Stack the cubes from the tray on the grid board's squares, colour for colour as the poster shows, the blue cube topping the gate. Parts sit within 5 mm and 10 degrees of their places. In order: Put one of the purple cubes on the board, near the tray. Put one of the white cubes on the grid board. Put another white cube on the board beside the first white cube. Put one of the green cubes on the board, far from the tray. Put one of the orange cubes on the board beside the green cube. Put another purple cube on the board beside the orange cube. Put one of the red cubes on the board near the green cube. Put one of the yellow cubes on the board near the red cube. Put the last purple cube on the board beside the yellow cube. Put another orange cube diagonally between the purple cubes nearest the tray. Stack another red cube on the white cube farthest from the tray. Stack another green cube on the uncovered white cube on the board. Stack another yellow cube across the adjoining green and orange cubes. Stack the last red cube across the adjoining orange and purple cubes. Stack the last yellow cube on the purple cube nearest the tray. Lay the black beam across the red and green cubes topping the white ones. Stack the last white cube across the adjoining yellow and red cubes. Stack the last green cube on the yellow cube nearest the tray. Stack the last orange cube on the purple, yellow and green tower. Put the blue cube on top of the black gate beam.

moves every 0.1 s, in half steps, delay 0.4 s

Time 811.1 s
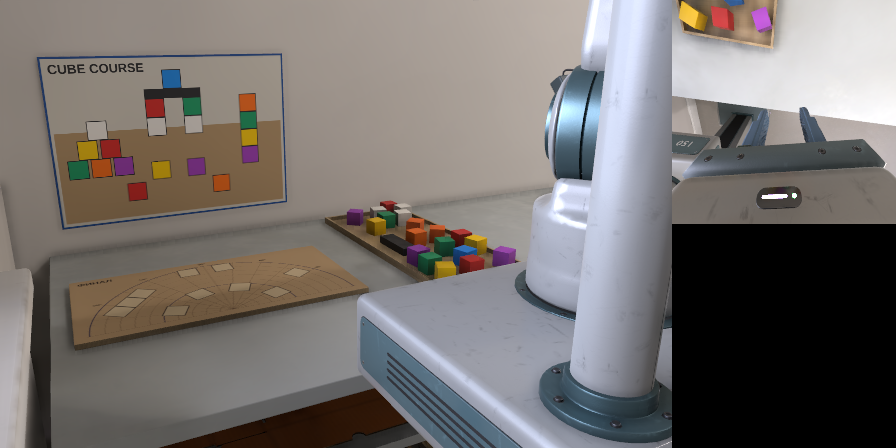C517 R597558477500600500576500565044e582433423

R437548550500488500500
R453538538502490500500
R467528525502494500500
R484514513
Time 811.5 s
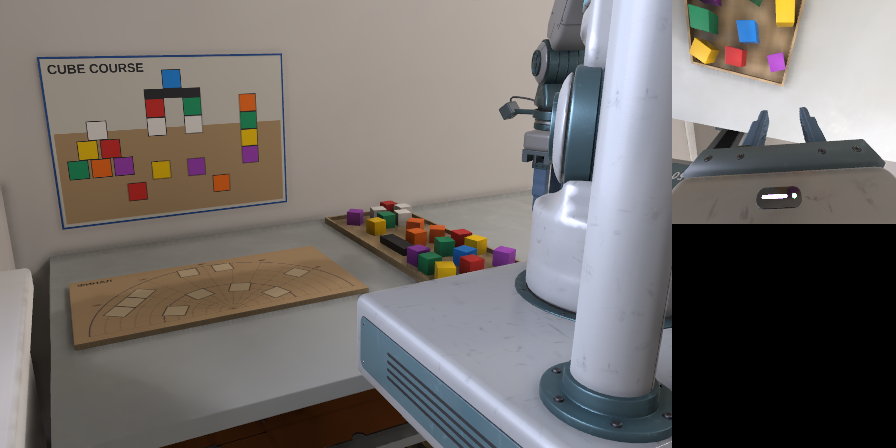C517 R581569489500600500570500572044e580441438

hold
R500500500
hold
R500504500500498500500
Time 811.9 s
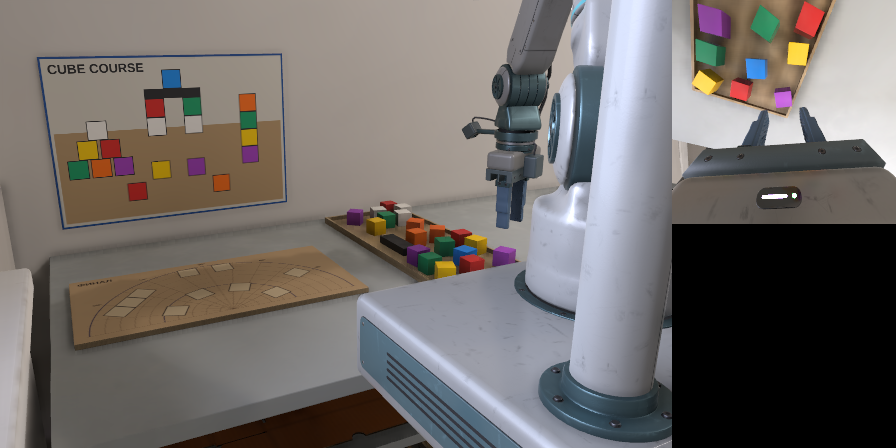C517 R572577497500600500565500576044e576446446

R502516500
R502530500500496500500
R502540500
R500542500
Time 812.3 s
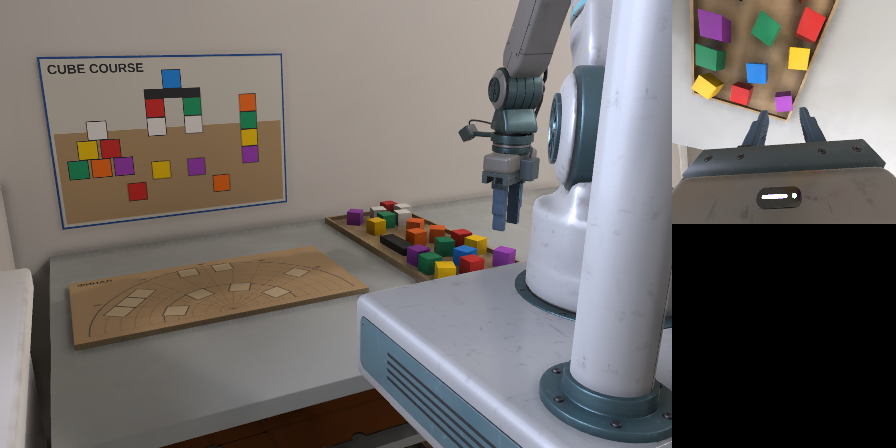C517 R572577497500600500565500576044e576446446

R500542500
R500540500
R500530500
R500518500
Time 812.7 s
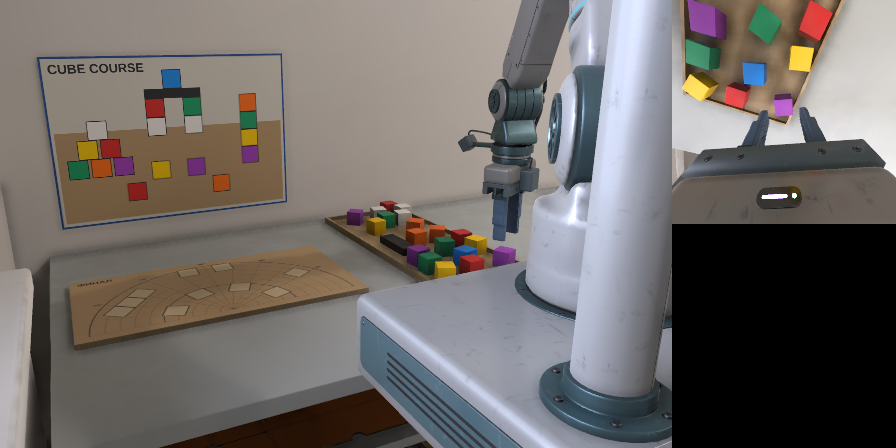C517 R572584497500600500564500577044e577451451

hold
hold
R500500500
hold
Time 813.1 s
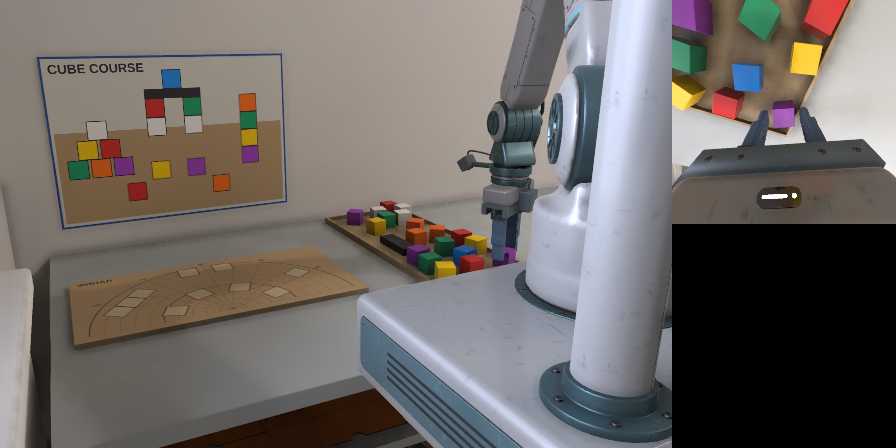C517 R572591497500600500564500577044e576455455

R500500500500500500460
R500500500500500500460
R500500500500500500461
hold
R500496500
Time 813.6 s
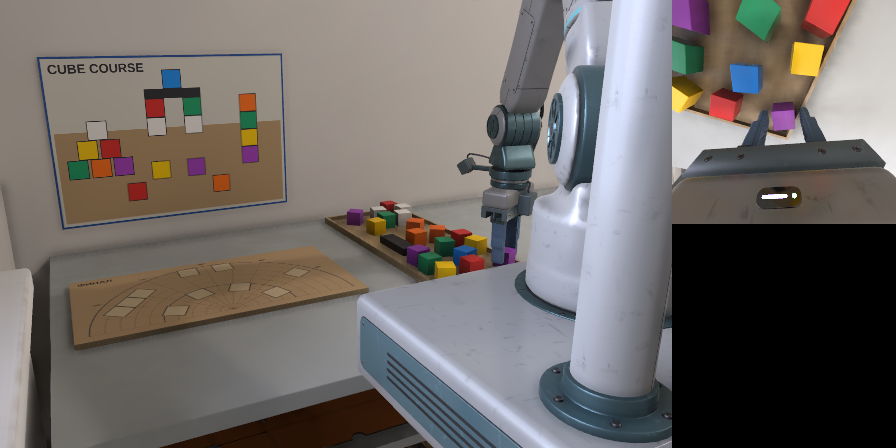C517 R572592497500600500564500577039e576455455

R500480500
R500458498
R494434499
R481424497500498500500
R448446494
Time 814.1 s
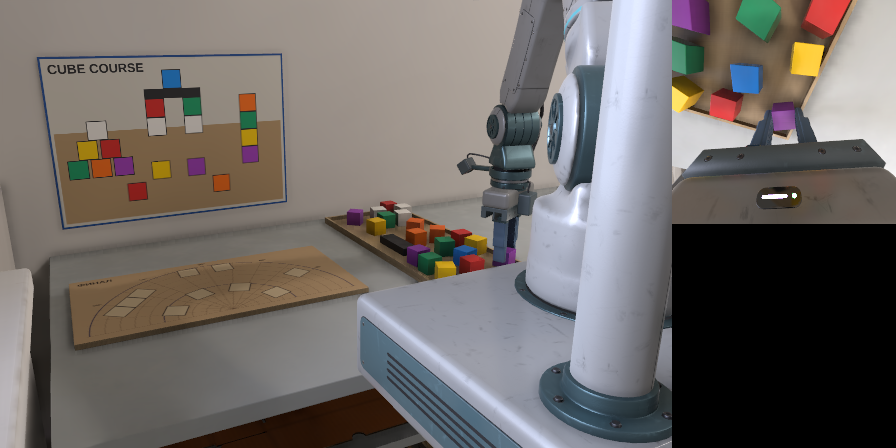C517 R572591497500600500564500577029e576454454

R416476491498496500500
R399498491498494500500
R398506491500494502500
R399510489500494502500
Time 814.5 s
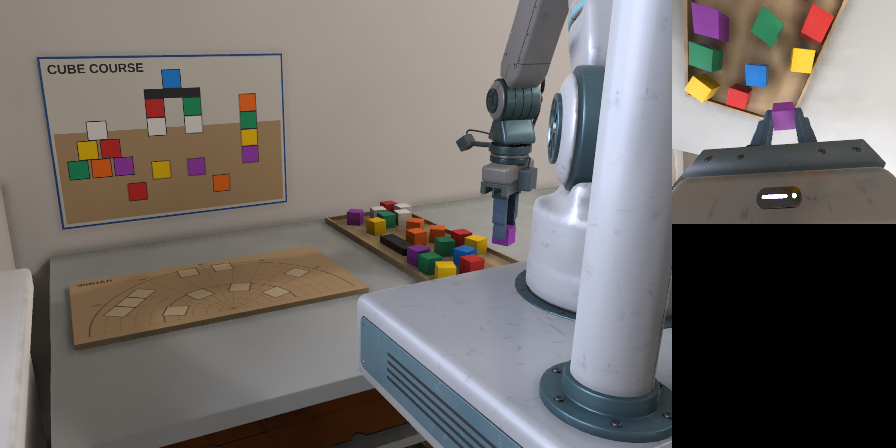C517 R570578496500600501563499577029e574446446

R399512489500494500500
R398512491500496500500
R397512490500496502500
R399512489500494502500
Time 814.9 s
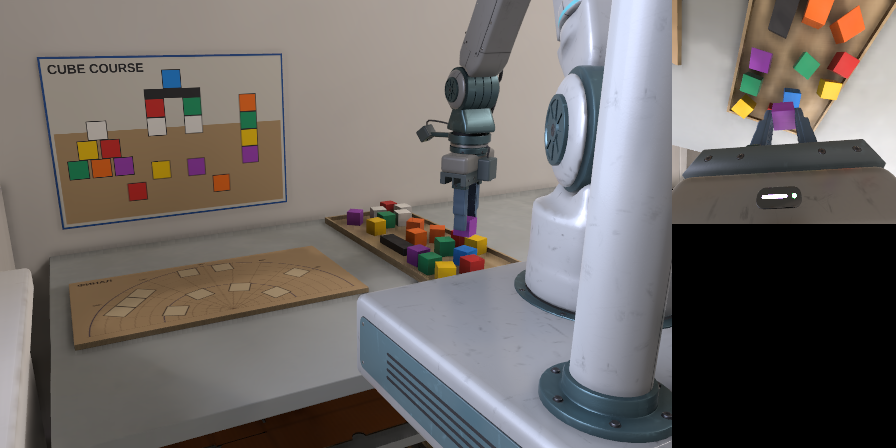C517 R548577494500600500560500580029e562446447

R397510490500494500500
R397512490500494500500
R398512491e446522506
R399512491500496502500
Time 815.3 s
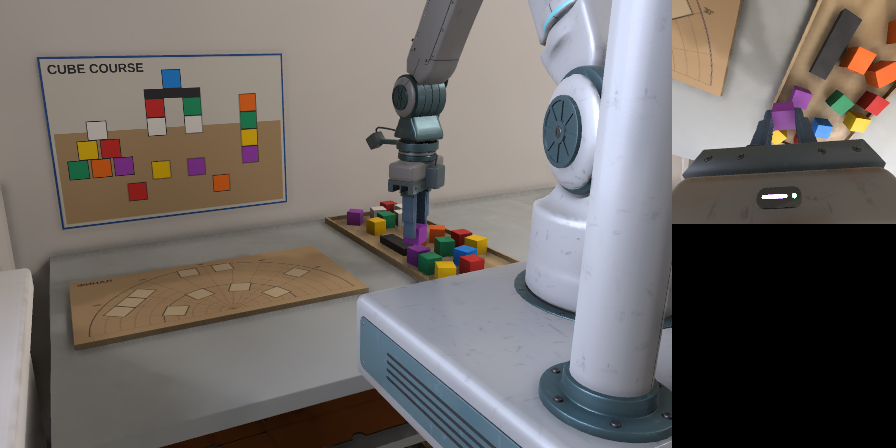C517 R527580492500600500557500582029e549449448

R399510491500494500500
R403510489500494500500
R411512489500494500500
R432512494
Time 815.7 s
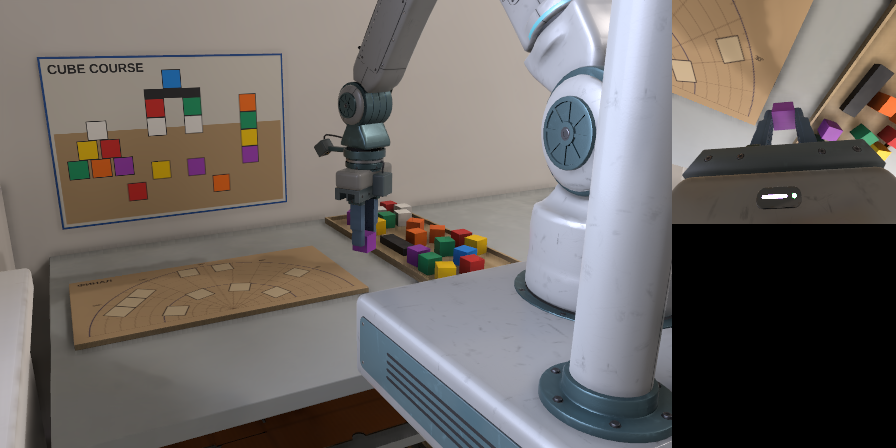C517 R505582490500600500554500584029e537453450

R453510495500498502500
R475506498
hold
hold
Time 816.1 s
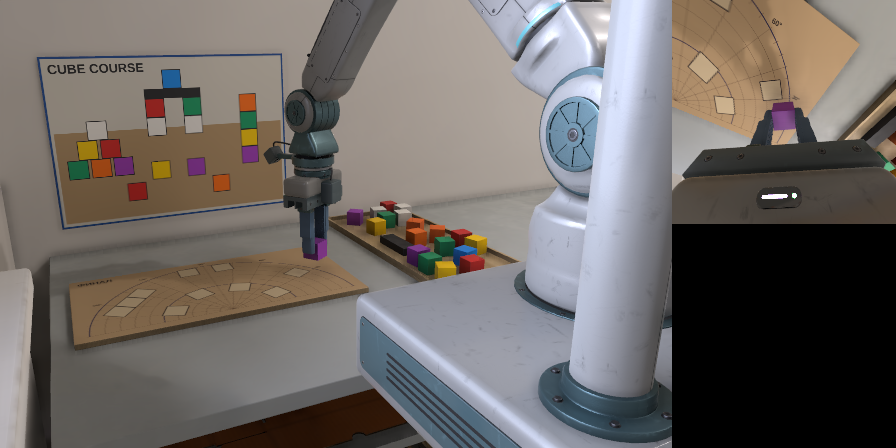C517 R485585488500600499550500586029e526459450

hold
R504512499
R506524501
R504526501
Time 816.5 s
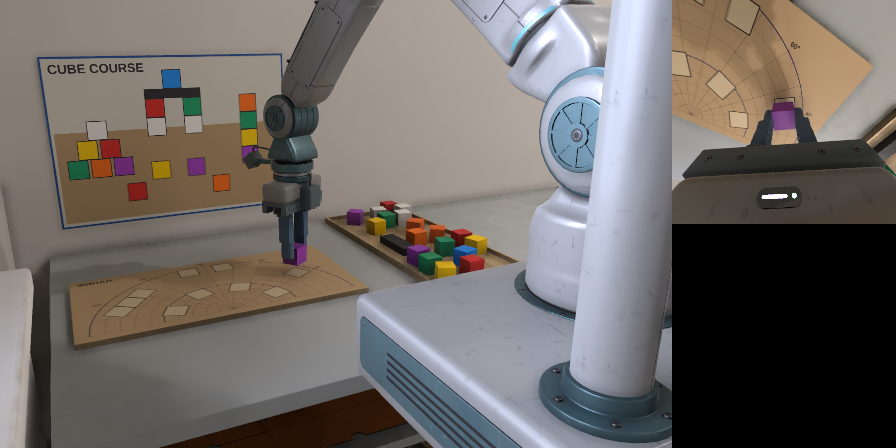C517 R480586488499600500550500586029e524460450

R502518500
R500508500
hold
hold
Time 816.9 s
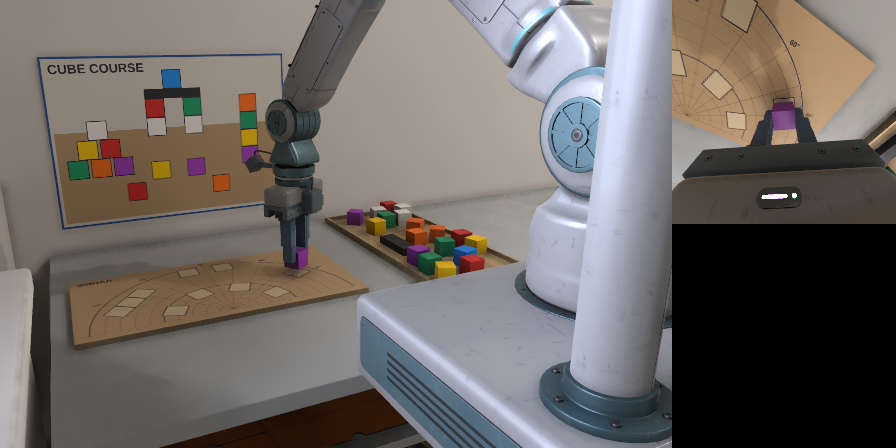C517 R481589488499600500550501586029e523463451

R500502500502500500515
hold
hold
hold
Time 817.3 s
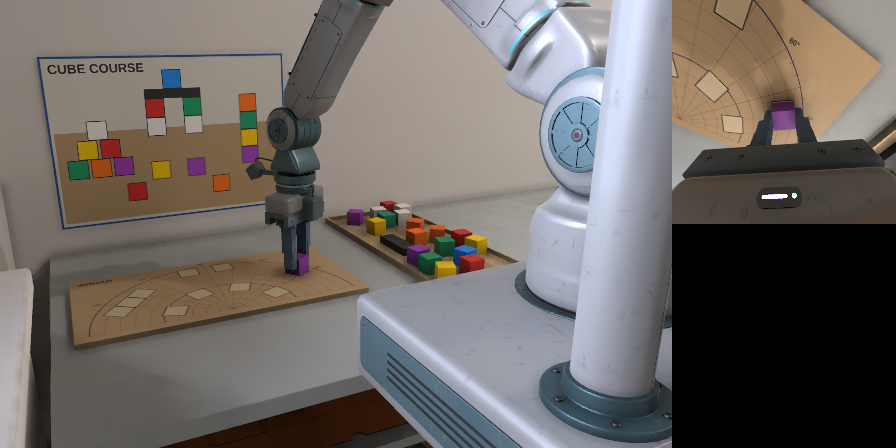C517 R481591488500600500550500586029e523463452

R500488500
R500466500
R505446507500502500500
R516434522502506502500
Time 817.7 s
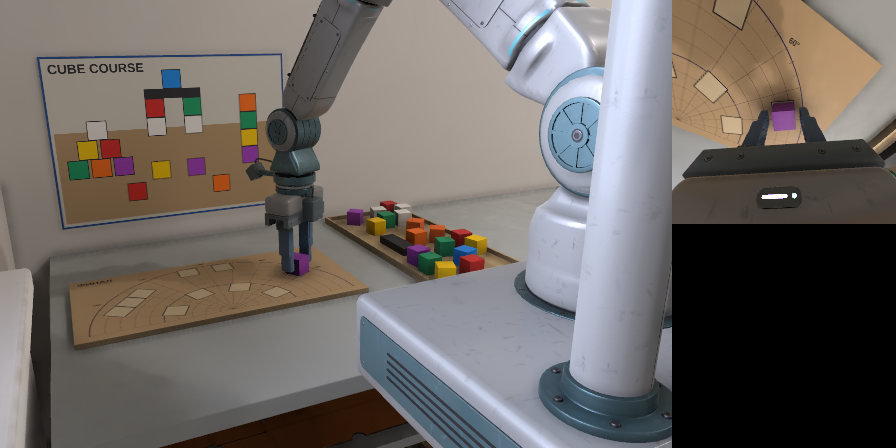C517 R481591488500600501550500586044e523463451

R530444548503510504500
R545468572505514505500
R556492588507518507500
R559502592507518507500
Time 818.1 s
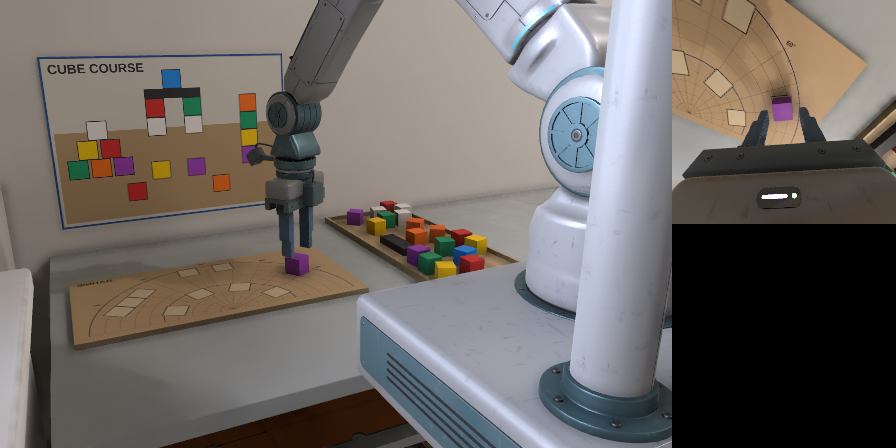C517 R482581490499600501552499585044e527457448

R559506592507516507500
R559506594507516507500
R559506594507518507500
R559506592507518507500
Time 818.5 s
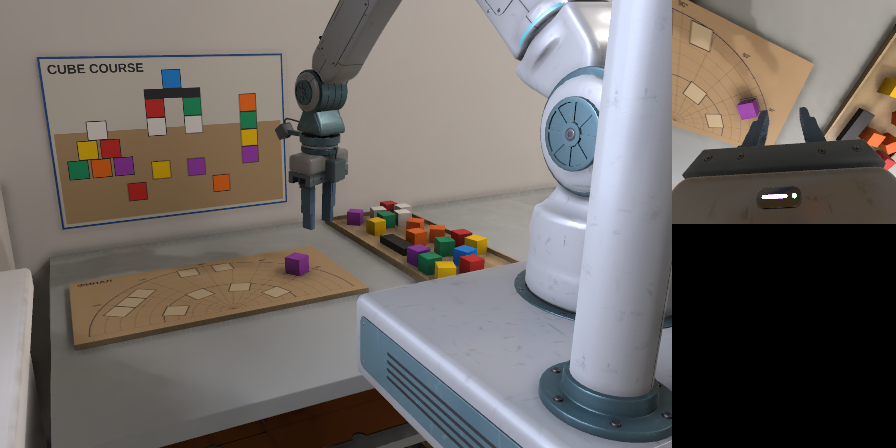C517 R493577508495600506562498579044e535458453

R556506590507518507500
R557506592507518507500
R559506592509518507500
R559506592509516507500
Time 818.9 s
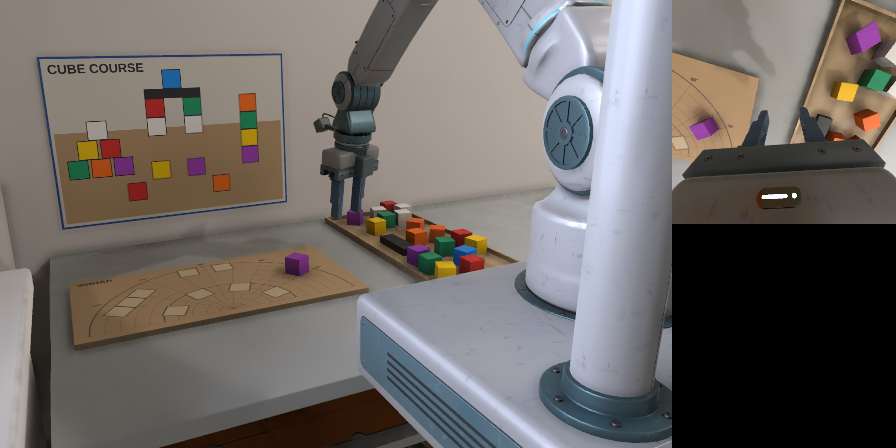C517 R506579528491599512571498570044e543464461

R559504592507516507500
R559504592507518507500
R556506590509518505500
R554506585507516505500
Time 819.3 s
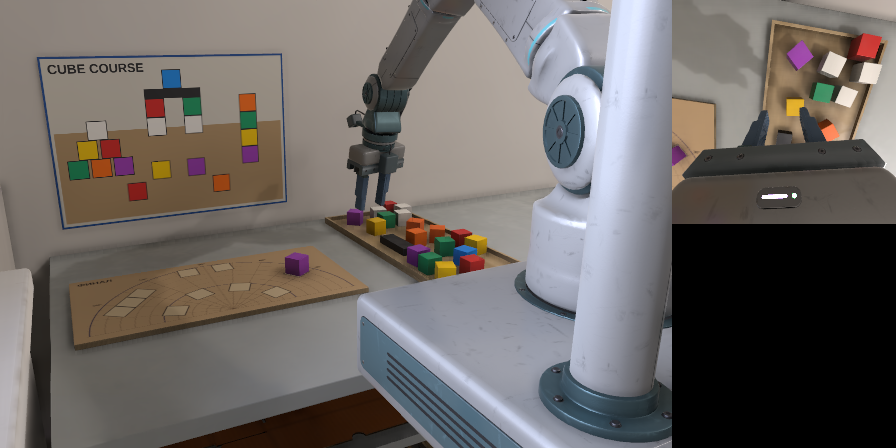C517 R519580547488598518580498560044e550473468

R545508572507514505500
R535508553507510505500
R519506531505506503500
R508502513
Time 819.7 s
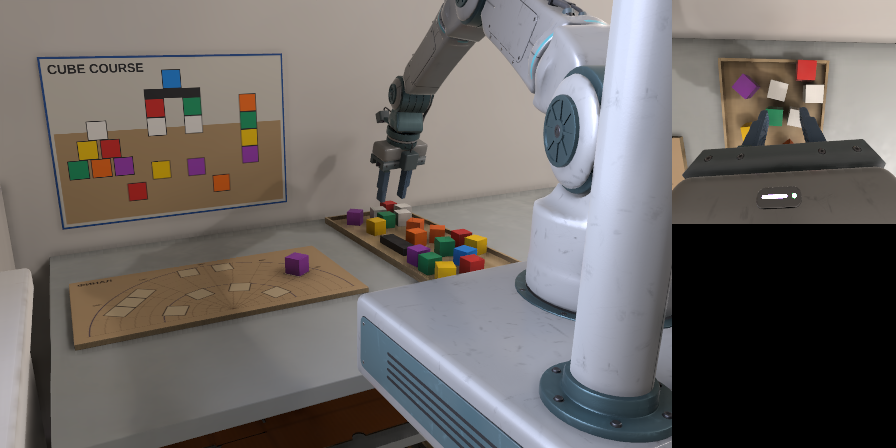C517 R531582567487596524587499549044e556486475

R501500504
hold
hold
hold
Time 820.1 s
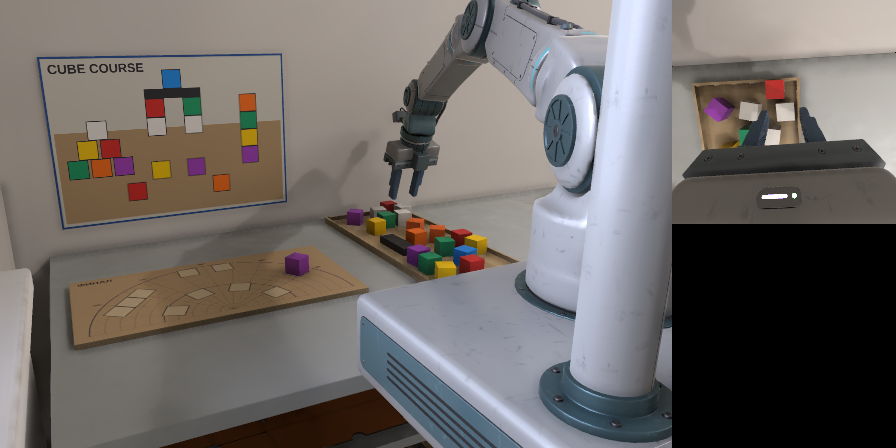C517 R536583574486595528589500545044e558494477

R500516500
R500532502
R498538502
R498528502
R500520500
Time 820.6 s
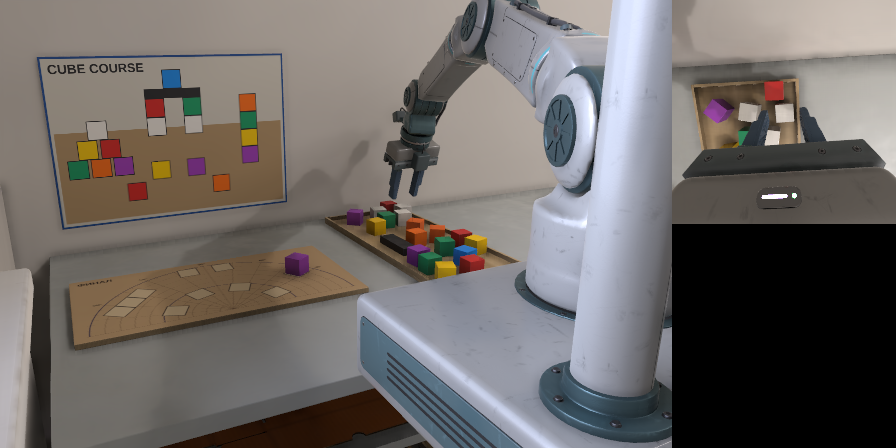C517 R536584574486595528589500545044e558495478

R502514500
R502510500
hold
hold
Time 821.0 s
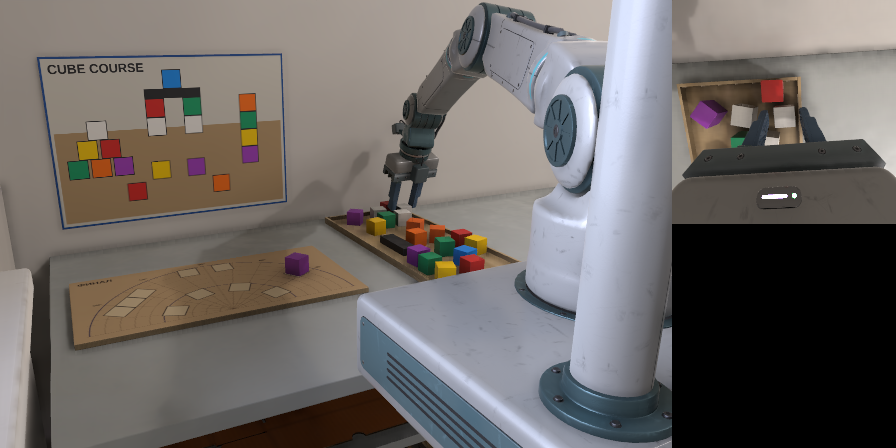C517 R536591575486595528589500545044e558499479

hold
R500498500500502500460
R500498500500502500460
R498500498500500500471
hold
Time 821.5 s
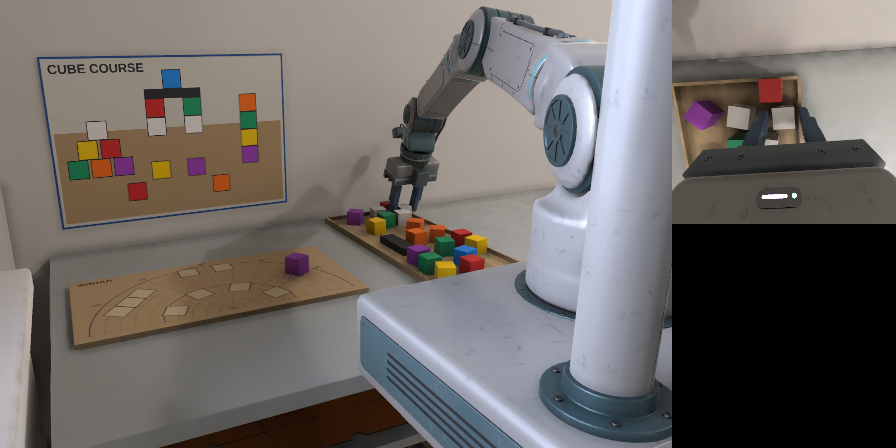C517 R536592575486595528589500545044e558500479

R500488500
R500466500
R497442496
R491424491
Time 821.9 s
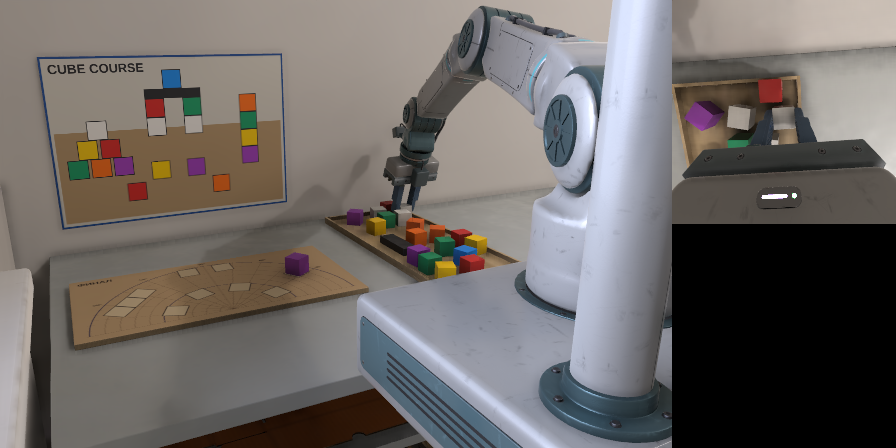C517 R536592575486595528590500544029e558500479

R470432474
R442460450
R423486435
R419500432
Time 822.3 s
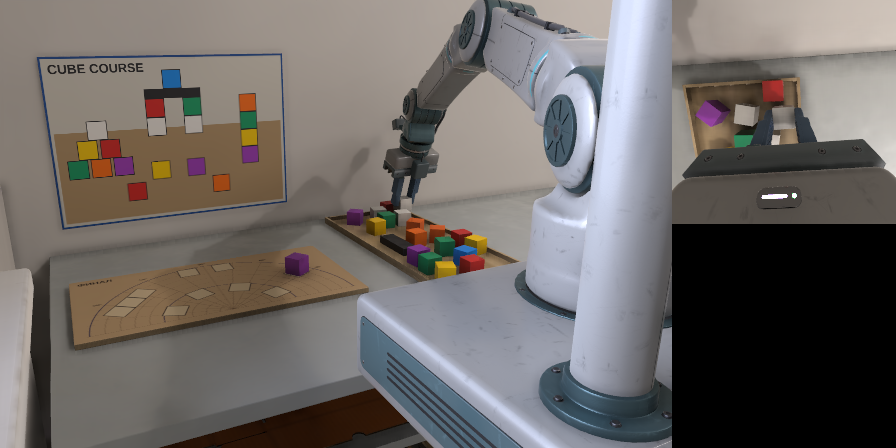C517 R535583574486595528590500544029e558492477

R419506432
R416508430498502500500
R416508430
R416508430
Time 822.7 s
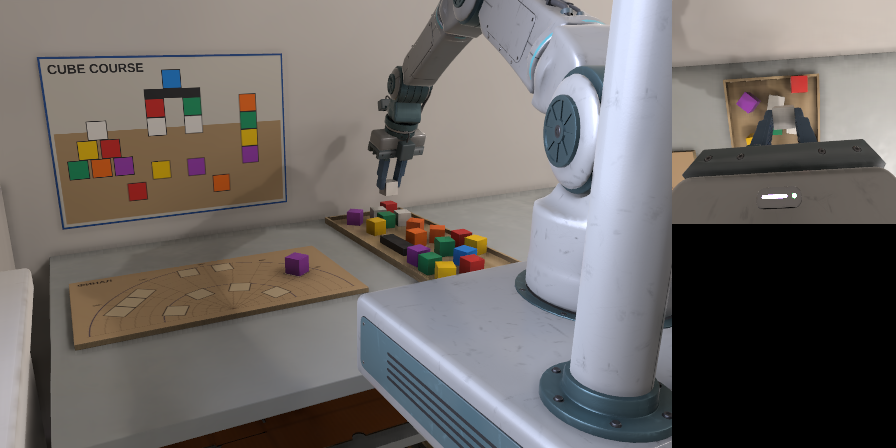C517 R523576564486595528590500544029e550478471

R419508432
R419510432
R419508432
R416508430
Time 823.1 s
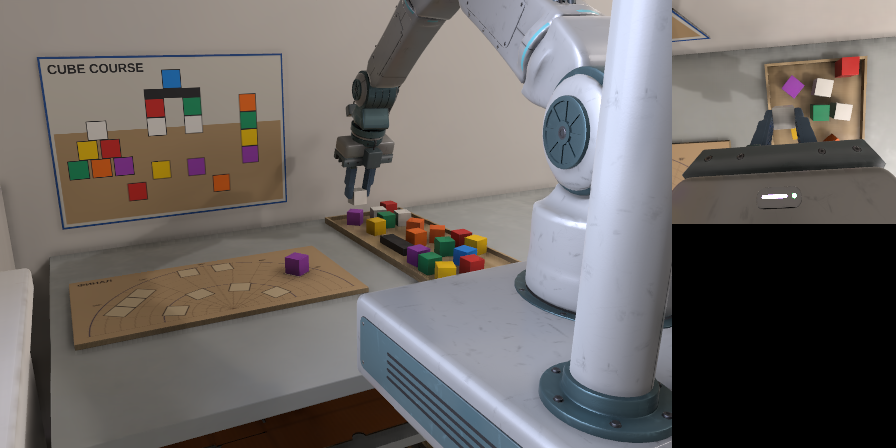C517 R505577549486595528590500543029e539471464

R416508430
R418510430500502500500
R419508432
R416508430
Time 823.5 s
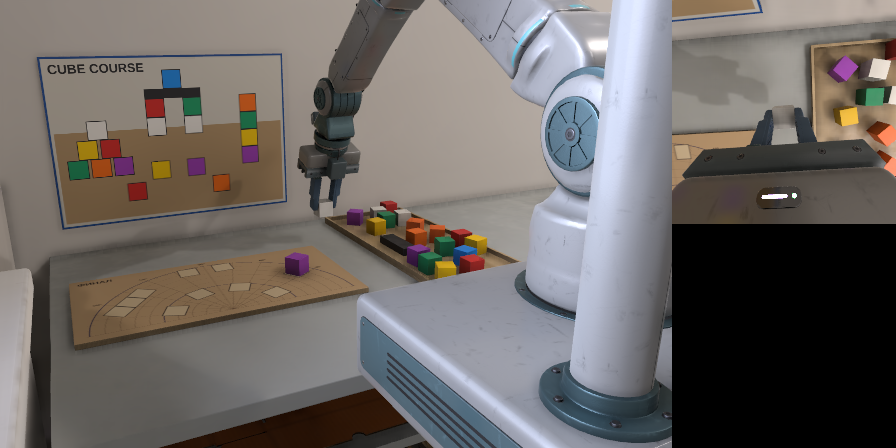C517 R487579534486595528590500543029e526467457

R416508430
R418508430
R419508432
R419508432e451512459
